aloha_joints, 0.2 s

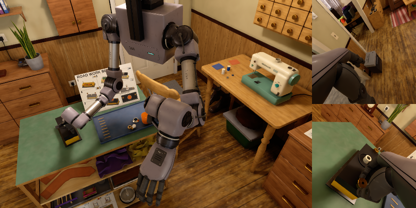R joints 13 -4 70 -39 -95 109, 437 -344 99, 0 0 -100, -29 -96 0, 19, tips 13 29 125, 22 64 125, 5 62 125, -12 43 56, -28 40 50. L joints 41 28 99 29 -102 4, 592 425 470, 0 0 -100, -100 0 0, 96, tips 15 12 123, 26 -105 124, 5 -106 125, -16 -106 122, -40 -102 103. Torso joints 735. Base. Camera 840 642 1050, -61 -46 -65, -57 82 -5
[0.709, 0.495, 1.734, 0.504, -1.776, 0.078, 1.00, 0.015, 0.012, 0.123, 0.026, -0.105, 0.124, 0.005, -0.106, 0.125, -0.016, -0.106, 0.122, -0.040, -0.102, 0.103, 0.220, -0.070, 1.222, -0.677, -1.652, 1.906, 0.19, 0.013, 0.029, 0.125, 0.022, 0.064, 0.125, 0.005, 0.062, 0.125, -0.012, 0.043, 0.056, -0.028, 0.040, 0.050, 0.735, 0.000, 0.000, 0.000]

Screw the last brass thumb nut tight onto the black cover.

[0.709, 0.495, 1.733, 0.506, -1.777, 0.079, 1.00, 0.015, 0.012, 0.123, 0.026, -0.105, 0.124, 0.005, -0.106, 0.125, -0.016, -0.106, 0.122, -0.040, -0.102, 0.103, 0.293, -0.059, 1.131, -0.617, -1.756, 2.081, 0.04, 0.018, 0.049, 0.119, 0.021, 0.054, 0.122, 0.005, 0.056, 0.122, -0.012, 0.042, 0.056, -0.028, 0.040, 0.050, 0.735, 0.000, 0.000, 0.000]
